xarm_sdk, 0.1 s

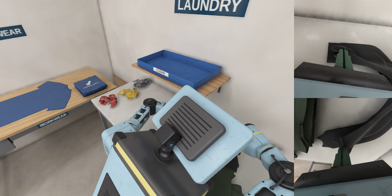R 590 -116 76, 19 -24 -95, 80 60 1, 3. L 679 113 55, 69 -11 -71, -15 -99 0, 3. Base. Camera -89 -225 860, 47 66 -59, 79 -61 -6
right.set_servo_cartesian([589.6, -115.7, 75.8, 179.6, 17.9, 126.9])
right.set_gripper_position(24)
left.set_servo_cartesian([678.7, 112.6, 54.6, 179.7, -44.5, -8.5])
left.set_gripper_position(22)
base.move(0.0, 0.0, 0.0)

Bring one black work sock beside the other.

right.set_servo_cartesian([574.7, -127.7, 75.5, 179.6, 17.9, 126.9])
right.set_gripper_position(2)
left.set_servo_cartesian([678.5, 89.9, 34.0, 179.8, -44.6, -8.5])
left.set_gripper_position(4)
base.move(-0.1, 0.2, 0.0)
